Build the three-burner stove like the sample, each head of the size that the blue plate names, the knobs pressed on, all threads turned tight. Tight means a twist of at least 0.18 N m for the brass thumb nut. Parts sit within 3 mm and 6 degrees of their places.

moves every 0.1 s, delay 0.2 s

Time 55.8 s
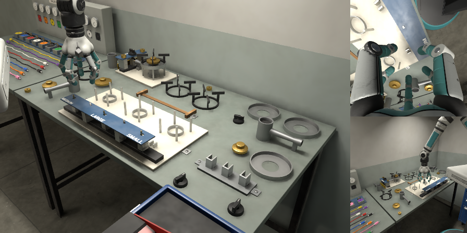C530 R420607514499600498424501565074t500449647i542487647m525534647r475535647l458487647e400461461

R473501548502540499500t500501500i499500500m499499500r501499500l501500500
R473503548502540500500t500501500i499500500l501500500
R473505548501536500500t500510498i490503497m494492497r506492497l510503497
R474508547501531500500t500501500i501500500m501502500r499501500l499500500
R476514543501521500500t500500501
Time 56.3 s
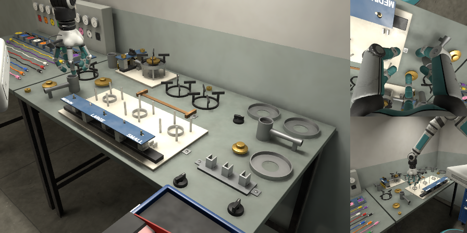C530 R406608541500600499489501599063t500457647i538488646m522531646r478531646l462488646e393470474

R479519537501511500500t500497501r496505502
R486520524
R493517512m501501501
R497510503
hold
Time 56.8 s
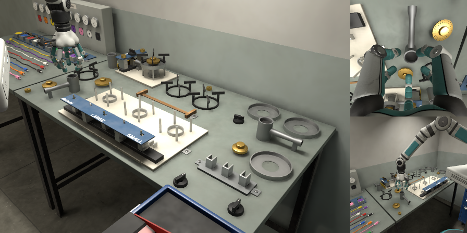C530 R395617563500600499522501598063t500460647i538488646m523532646r477532647l462488646e388485487

hold
hold
R501511499
R502522500
R502524499
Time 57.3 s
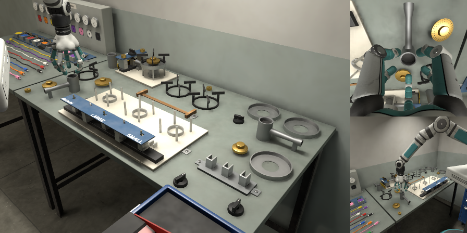C530 R394619564500600500522500598064t500460647i538488646m524533647r477532647l462488646e388487489

R501517499
R500509499
hold
hold
Rt500502500i499500500m499498500r501498500l501500500
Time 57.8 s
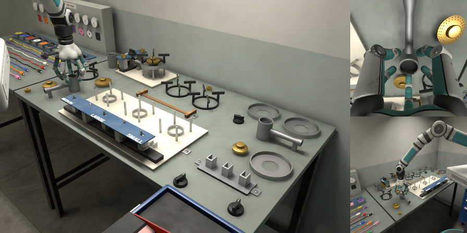C530 R395629564500600500522500598064t500460647i538488646m524533647r477532647l462488646e388494492

Rt500505500i496501500m497495500r503496500l504501500
Rt500505500r503496500
Rt500505500i496501500m497496500r503496500l504501500
Rt500505500i496501500m496496500r503496500l504501500
Rt500505500i496501500m497496500r503496500l504501500
Rt500505500i496501500m497495500r503496500l504501500
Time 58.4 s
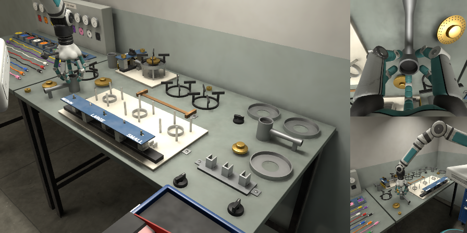C530 R395629564500600500522500598054t500465647i535489646m521528647r479528647l465489646e388494492

Rt500505500i496501500m497495500r503496500l504501500
Rt500500499i496502501m499499500r502498500l504501501
Rt500500499i496502500r500500499l504501500
Ri500501500m500500499r500500499l504502500
Rt500506499i495502498m495493497r504494498l505502498
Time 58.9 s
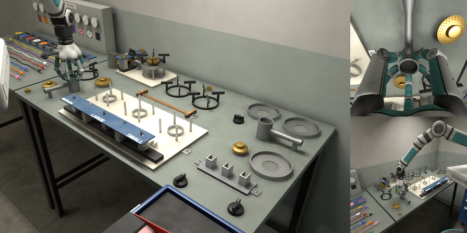C530 R395629564500600500522500598045t500469647i529490647m518525648r482525647l471490647e388494492

Rt500512496i486504494m490486493r510486494l513504494
Rt500517493i478507489m485479488r515480489l520506489
Rt500517492i477507488m485479487r515480488l521507489
hold
Rm486480488
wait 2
R500487499
R502475497
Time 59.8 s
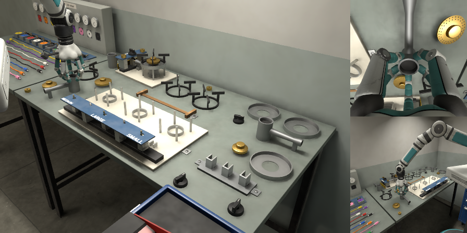C530 R395629564500600500521500598041t500471646i528491646m517523647r483523647l473491646e388494492

R510461491
R521454482
R533457473
R543468465
R548478462500499500500
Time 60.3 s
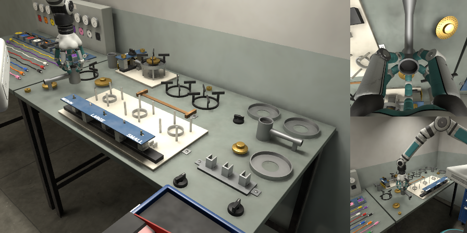C530 R399615561500600500521500598041t500471646i528491646m517523647r483523647l473491646e390483486

R550485460500498500500
R551491459499498500500
R551494459499498500500
R551495459499498499500
R551495459500498499500
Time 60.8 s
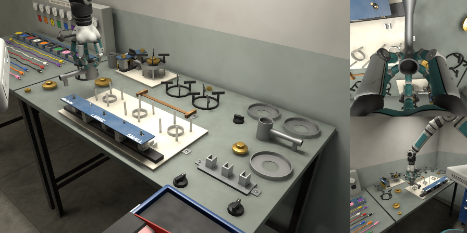C530 R425604541500600501519500598041t500471646i528491646m517523647r483523647l473491646e401469472

R551495459500497500500
R551495459
R551495459499498499500
R550495458499498499500i478506488m486481488r515482488
R550495458500498500500
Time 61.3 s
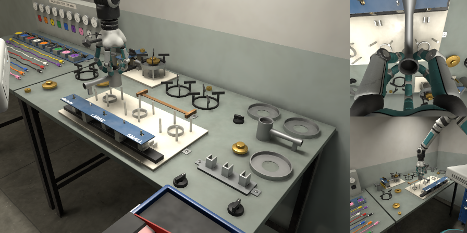C530 R452602519499600501515499599041t500471646i528491646m517523647r483523647l473491646e414465461

R551495459500498500500
R551497459499498499500
R551500460499498499500
R550506460500498499500
R549513461
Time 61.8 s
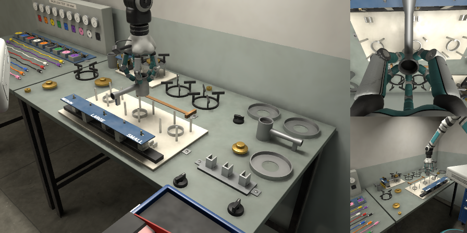C530 R480601497500600500511500599041t500471646i528491646m517523647r484523646l473491646e425466450

R543524465
R534533472
R520534483
R508527493
R500514498
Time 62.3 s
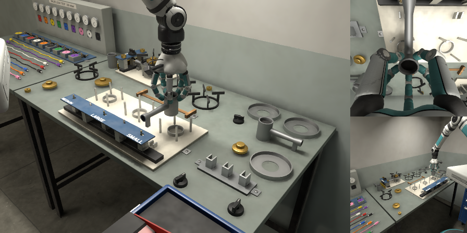C530 R504611478500600501509499600041t500471646i528491646m517523647r484523646l473491646e441476444

hold
R499498499500500500500
hold
hold
R500504500499500500500
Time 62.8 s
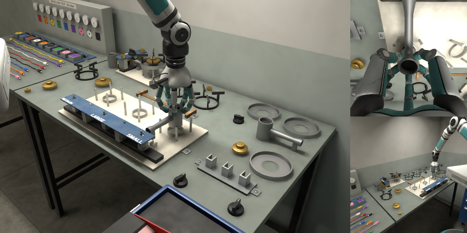C530 R506619476500600500509500600041t500471646i528491646m517523647r484523646l473491646e445480445

R500509500
R499510500499500501500
R500507499
R500506499
R499506499
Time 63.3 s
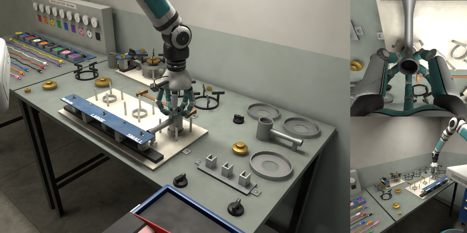C530 R506622477499600499509501600041t500471646i528491646m517523647r484523646l473491646e446483446

R499506499
R499506499
hold
R500500499
hold
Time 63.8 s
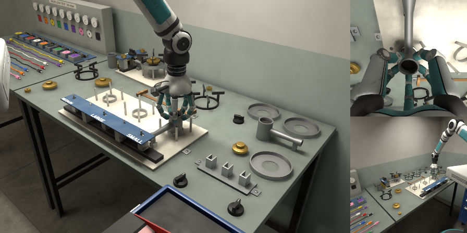C530 R506626477499600499509501600041t500471646i528491646m517523647r484523646l473491646e448486447

Ri477506488m486482489r514482489
R499500499t500513495i482504492m489486493r510486493l515505493
Rt500504499i494502498m496495498r504495498l505502498
Rt500499500i501500500m501500500r500501500l499500500
hold
Rm500501500r500501500
Rt500500499i500500499m500501500l499500500
Rt500497500i502499500m501502500r498502500l497499500
Rt500493500i506498500m504506500r495506500l493498500
Rt500493500i507498500m504506499l493498500
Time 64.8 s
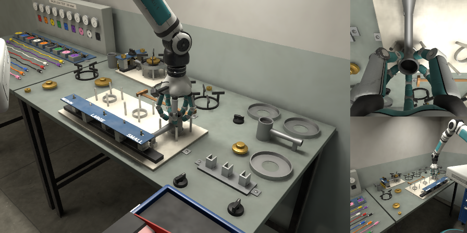C530 R506626477499600499509501600045t500469647i530490647m518524647r483525647l471490646e448486447

Rt500497500i504499500m503504500r497504500l496499500
Ri501500500m501502500
hold
hold
R500489499
R501478497
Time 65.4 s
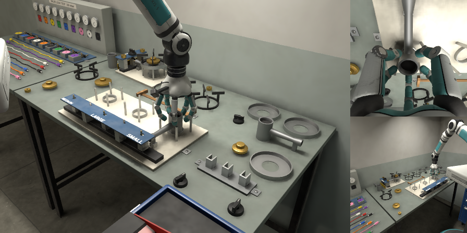C530 R506627477499600499509501600059t500463647i535488646m522530647r478530647l465488646e448486447

R503474491
R507476481t500498500i502500500m501501500r499501500l498500500
R516482464501503500500t500495500i505499500m503504500r497504500l495498500
R523490449501505500500t500492500i508497500m505507500r495507500l492497500
R527497442501506500500t500490500i510497500m506509500r494509500l490497500
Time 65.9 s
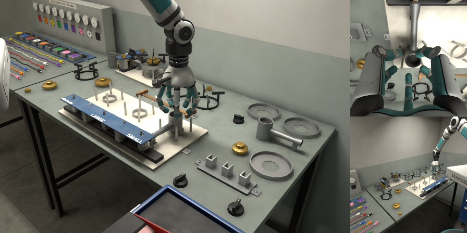C530 R509616472499600499510501600060t500462647i536488646m522531647r478531647l464488646e445480444

R526500444500506499500t500489500i511496500m507510500r493509500l489497500
R519501456500504499500t500489500i511496500m507510500r493510500l489496500
R512501470500502500500t500489500i512496500m507510500r493510500l488496500
R506500485t500489500i512496500m507510500r493510500l488496500
R502500495t500488500i512496500m507510500r493510500l488496500
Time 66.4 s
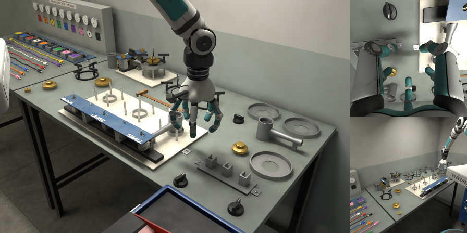C530 R521615447500600501518499598087t500448647i549484647m530542647r470541647l451484646e450480429

Rt500488500i511496500m507509500r493510500l489496500
Rt500488500i511497500m507509500r493510500l489497500
Rt500490500i510497500m506509500r494509500l490497500
hold
B502500500
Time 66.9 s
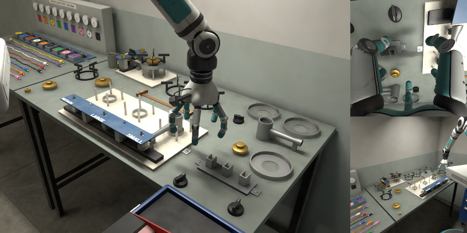C530 R522616443500600500519500598126t500428647i567478647m542557647r458558647l433478647e452481427

B508501500
B517503500
B527505501
B535506501
B541507501
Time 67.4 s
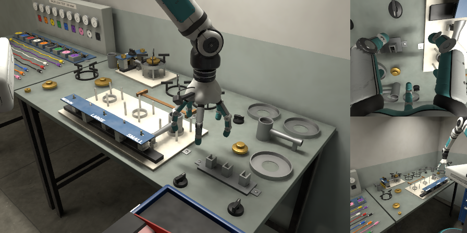C530 R526615445500600500519500598136t500424647i572477647m544562647r456562647l428477647e455481429

B545507501
B546507501
B546507501
B543507501
B538507501
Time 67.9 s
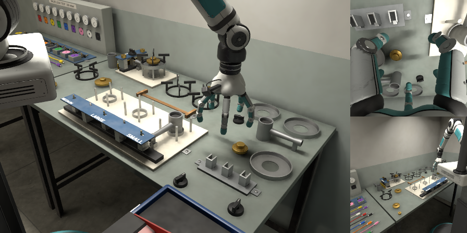C530 R544616457500600500519500598136t500424647i572477647m544562647r456562647l428477647e473481442

B531506501
B523504500
B514502500
hold
hold
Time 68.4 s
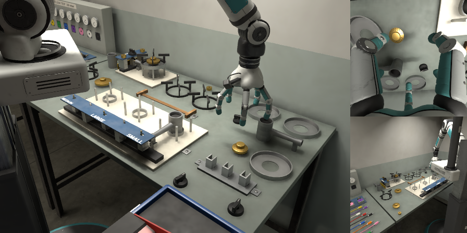C530 R560616469500600500518500598136t500424647i572477647m544562647r456562647l428477647e489481453

hold
hold
hold
hold
hold
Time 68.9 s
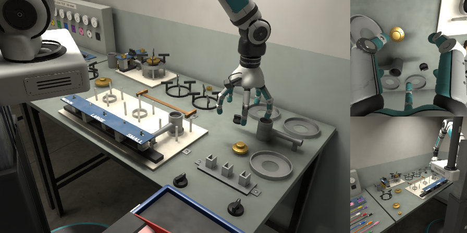C530 R560615469500600500518500598136t500424647i572477647m544562647r456562647l428477647e490481453

hold
R503501491
R509503480500501500500
R515506467500503500500
R520508458500505500500
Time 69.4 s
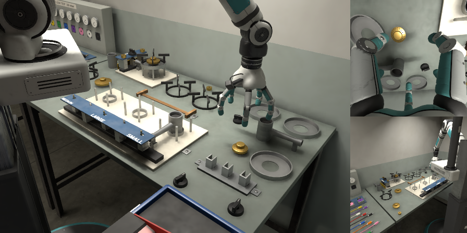C530 R562616467500600500519500598136t500424647i572477647m544562647r456562647l428477647e490481453

R522512452500505500500
R523515451500505500500
R521520455500505499500
R517524462500504499500
R510524475
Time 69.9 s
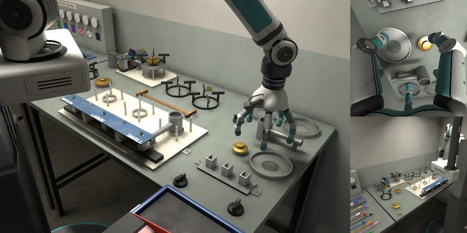C530 R573623444499600501527500596136t500424647i572477647m544562647r456562647l428477647e497490442

R505519488
R501510497
R499503500
R499499500
hold
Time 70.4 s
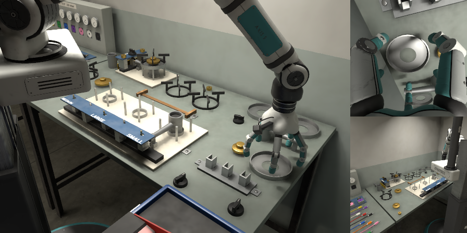C530 R577633434499600501529499596136t500424647i572477647m544562647r456562647l428477647e502501436

hold
hold
hold
R498499501
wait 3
R499510498
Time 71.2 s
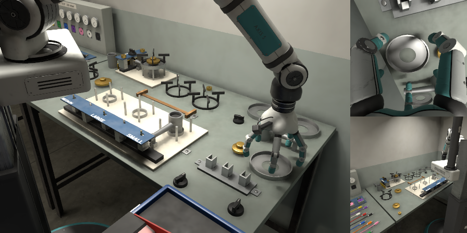C530 R577633435500600501529500596136t500424647i572477647m544562647r456562647l428477647e502501436

R499521497
R499523498
R499517499
R499509499
hold
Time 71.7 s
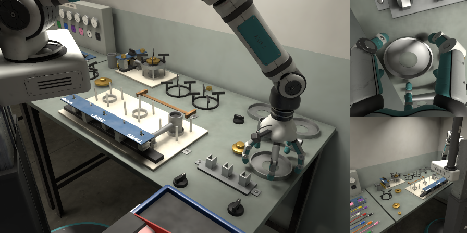C530 R577640434499600501529500596136t500424647i572477647m544562647r456562647l428477647e504506436

R499499500
Rt500502500i499500500l501500500
Rt500506500i496501500m498497500r501498500l504501500
Rr501498500
Ri496501500r501498500l505502500
Ri496502500m498497500r501498500l505502500
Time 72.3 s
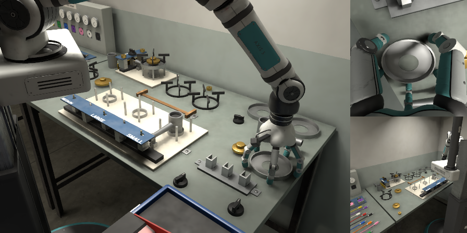C530 R577642434500600501529500596134t500426647i571477647m544562647r456562647l429477647e505508435

Ri496502500r501498500l505502500
Rt500501500i496502500m498497500r502498500l505501500
Rt500502500i496501500m498497500r502498500l505501500
Rt500503500i495501500m498497500r502498500l501500500
Rt500503500i500499500m498497500r502497500l499500500
Rt500503499m498497499
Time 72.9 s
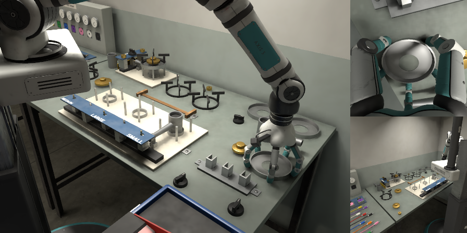C530 R577642434500600501529500596123t500431647i565479647m540556647r459558647l436479646e504508435

Rt500498499m501500499r502497499
Rt500498500m501501500r502497499
Rr502497499
Rt500504500i496502500m497495500r502497500l505501500
Rt500509500i489504500m492489500r505492500l511503500
Rt500513500i483506500m489484499r509487500l517505500
Rt500513500i482506500m489485500r510486500l517506500
hold
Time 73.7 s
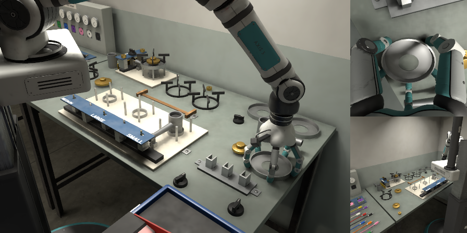C530 R577642434500600501529500596119t500432646i565478647m540554646r461554646l436479646e505508435

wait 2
R498488501r510487500
R494476503
R482466511
R466464519
R455467527
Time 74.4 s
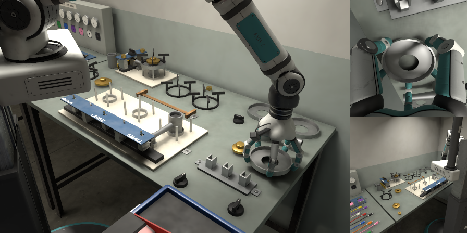C530 R575636435500600501529499596116t500433646i563479647m538553647r461553647l437480647e503503436

R448473530
R445479532
R445483532
R444485533500500501500
R444486533
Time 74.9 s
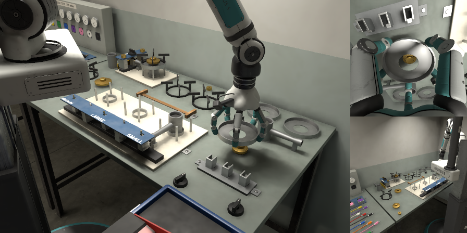C530 R550622450500600500529500596116t500433646i563479647m538553647r462553647l437480647e490479443

R444487533
R444489532
R445493532
R449498530
R462506521
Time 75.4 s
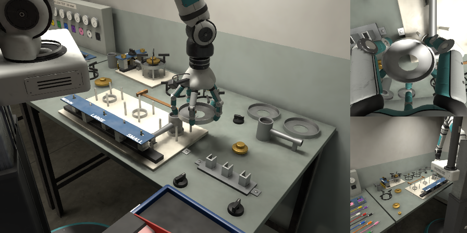C530 R523616466500600500529500596116t500433646i563479647m538553647r462553647l437480647e474465453

R477511512
R490508505
hold
hold
hold
